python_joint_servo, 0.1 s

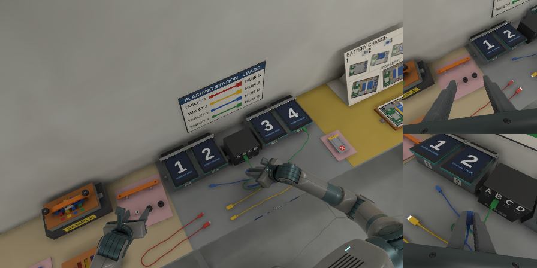R joints 21 24 -33 123 -157 84 19, 604 -108 907, 59 30 -75, 45 -89 -1, 15. L joints 94 83 -92 126 -104 55 25, 578 392 1112, 58 -25 -78, -39 -92 0, 60. Torso joints 787. Base. Camera 110 217 2179, 52 -14 -84, -43 -90 -11
right.servo_j([0.373, 0.423, -0.574, 2.139, -2.735, 1.460, 0.337])
right.gripper.move(0.015)
left.servo_j([1.642, 1.443, -1.610, 2.193, -1.812, 0.957, 0.435])
left.gripper.move(0.060)
torso.move(0.787)
base.move(0.000, 0.000, 0.000)

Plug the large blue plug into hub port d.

right.servo_j([0.351, 0.423, -0.512, 2.124, -2.855, 1.504, 0.456])
right.gripper.move(0.000)
left.servo_j([1.643, 1.443, -1.609, 2.193, -1.812, 0.958, 0.435])
